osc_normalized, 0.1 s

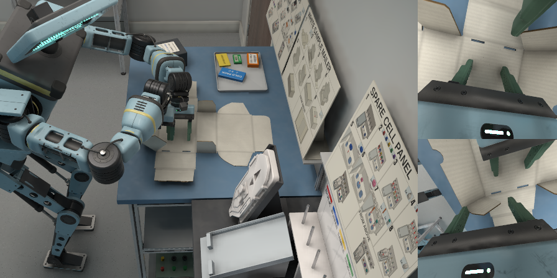R 490 -99 83, -2 1 -100, 100 1 -2, 88. L 558 -37 18, 2 -52 -86, -100 -2 -1, 63. Base. Camera 680 -1309 1318, -1 70 -72, 100 4 3

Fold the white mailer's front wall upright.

[0.075, 0.000, 0.003, 0.000, 0.000, 0.000, -0.57, 0.000, 0.000, 0.000, 0.000, 0.000, 0.000, -0.16, 0.000, 0.000, 0.000]
